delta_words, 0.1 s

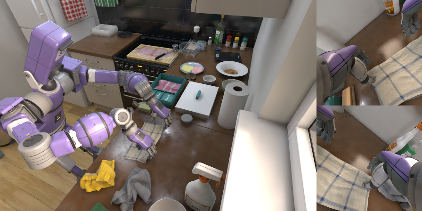R -92 704 488, -7 100 3, 91 7 -42, 46, tips 15 16 124, 21 78 126, 4 77 125, -12 78 121. L -21 703 647, -6 100 4, -90 -7 44, 46, tips 15 -16 124, 21 -78 125, 4 -78 126, -13 -78 121. Base. Camera 754, -3 66 75, 100 5 0

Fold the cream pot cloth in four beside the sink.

R up 24 near 1 tipright 1t500500500i500501500m500500500r500500500 L right 1 up 23 tipnear 1 cw 3 tipright 1 close 1t500500500i500500500m500500500r500500500
